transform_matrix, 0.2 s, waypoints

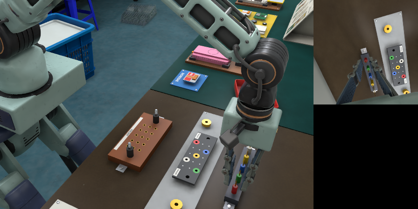R 623 9 68, -1 -1 -100, -100 -3 1, 24. Camera 684 -484 613, -37 71 -60, 88 47 0
matrix: 0.029 -1.000 -0.006 0.623 -1.000 -0.029 -0.012 0.009 0.012 0.007 -1.000 0.068; gripper: 0.024

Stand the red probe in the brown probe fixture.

matrix: 0.029 -1.000 -0.004 0.622 -1.000 -0.029 -0.012 0.010 0.012 0.005 -1.000 0.049
